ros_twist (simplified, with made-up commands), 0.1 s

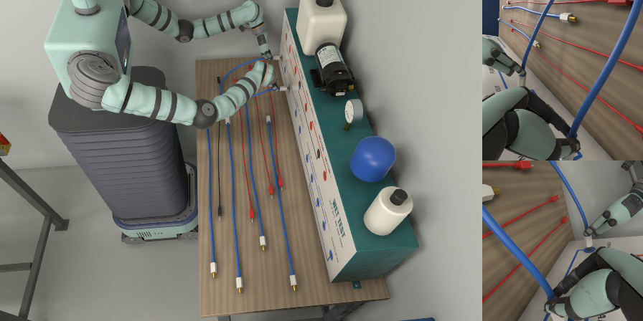R 603 69 82, 51 -1 -86, 2 100 0, 0, tips 12 31 106, 13 48 107, 5 38 53. L 605 259 84, 52 17 -84, 1 98 21, 0, tips 13 -31 104, 13 -49 105, 5 -38 53. Base. Camera 372 -914 1011, 5 57 -82, 100 -9 0

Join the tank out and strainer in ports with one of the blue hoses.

right_twist: {linear: {x: 0.048, y: -0.005, z: -0.006}, angular: {x: 0.00, y: 0.00, z: 0.00}}
right_gripper: {position: 0.000}
right_thumb: {thumb_x: 0.000, thumb_y: 0.025, thumb_z: -0.009}
right_index: {index_x: 0.005, index_y: -0.023, index_z: -0.010}
right_middle: {middle_x: 0.000, middle_y: 0.000, middle_z: 0.000}
left_twist: {linear: {x: 0.045, y: 0.000, z: -0.009}, angular: {x: 0.03, y: -0.08, z: 0.04}}
left_gripper: {position: 0.000}
left_thumb: {thumb_x: 0.000, thumb_y: 0.000, thumb_z: 0.000}
left_index: {index_x: 0.000, index_y: 0.000, index_z: 0.000}
left_middle: {middle_x: 0.000, middle_y: 0.000, middle_z: 0.000}
cmd_vel: {linear: {x: 0.000, y: 0.000}, angular: {z: 0.00}}
